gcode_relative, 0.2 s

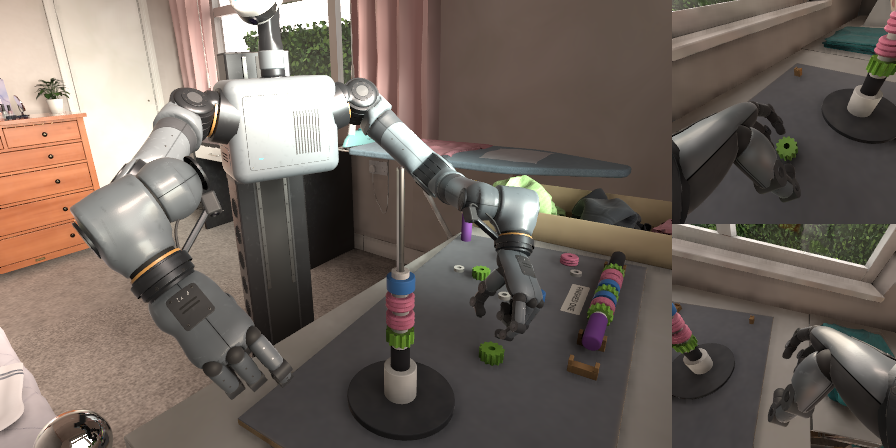R 738 -278 172, -16 39 -91, 98 18 -9, 30, tips 17 14 108, 27 78 109, 6 44 74, -13 40 67. L 687 129 59, -15 -44 -89, -98 15 10, 30, tips 17 -15 108, 27 -78 109, 6 -44 75, -13 -40 67. Base. Camera 1146 -368 489, -85 40 -34, 44 89 -5

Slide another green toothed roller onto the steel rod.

T2 G91 G1 X10.3 Y-3.8 Z-16.6 A0.0 B0.0 C0.0 S30.0
